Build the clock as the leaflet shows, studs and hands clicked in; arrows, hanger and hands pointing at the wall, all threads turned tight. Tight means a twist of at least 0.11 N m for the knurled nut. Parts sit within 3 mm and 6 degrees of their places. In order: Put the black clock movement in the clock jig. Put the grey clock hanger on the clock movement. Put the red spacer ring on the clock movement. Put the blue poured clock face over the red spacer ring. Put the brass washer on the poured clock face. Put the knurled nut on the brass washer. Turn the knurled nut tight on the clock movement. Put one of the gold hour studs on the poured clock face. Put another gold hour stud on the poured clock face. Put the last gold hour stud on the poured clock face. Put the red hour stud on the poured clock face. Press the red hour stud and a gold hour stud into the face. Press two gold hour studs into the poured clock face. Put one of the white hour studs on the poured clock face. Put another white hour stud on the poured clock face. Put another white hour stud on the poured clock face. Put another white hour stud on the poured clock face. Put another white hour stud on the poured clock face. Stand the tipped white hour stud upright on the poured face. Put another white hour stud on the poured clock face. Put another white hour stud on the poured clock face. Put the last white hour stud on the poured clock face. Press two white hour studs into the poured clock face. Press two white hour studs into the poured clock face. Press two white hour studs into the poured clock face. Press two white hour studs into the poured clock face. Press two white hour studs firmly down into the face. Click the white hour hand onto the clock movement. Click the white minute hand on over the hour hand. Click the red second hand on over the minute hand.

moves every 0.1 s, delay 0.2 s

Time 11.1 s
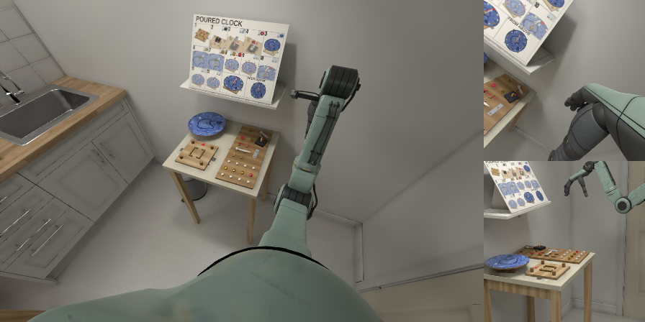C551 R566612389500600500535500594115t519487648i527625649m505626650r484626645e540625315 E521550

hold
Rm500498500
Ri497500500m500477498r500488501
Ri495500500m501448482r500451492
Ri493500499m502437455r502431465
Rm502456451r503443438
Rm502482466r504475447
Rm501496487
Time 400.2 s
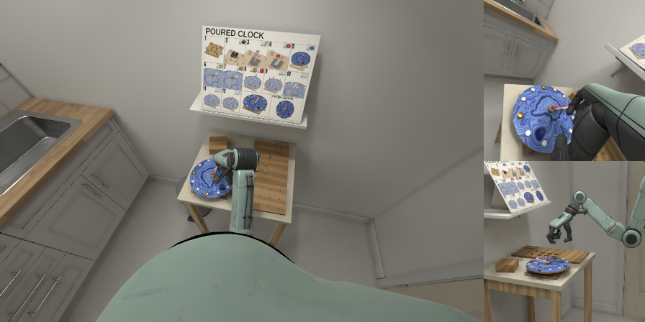C553 R482668360500600500445500584027t522524629i522589630m508552590r487549580e500660268 E483553

hold
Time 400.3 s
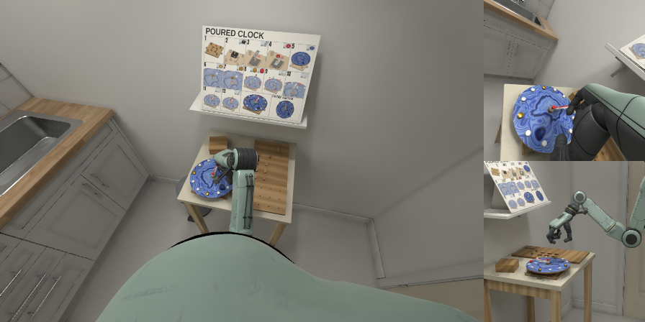C553 R482668360500600500445500584027t522524629i522589630m508552590r487549580e500660268 E483553

done
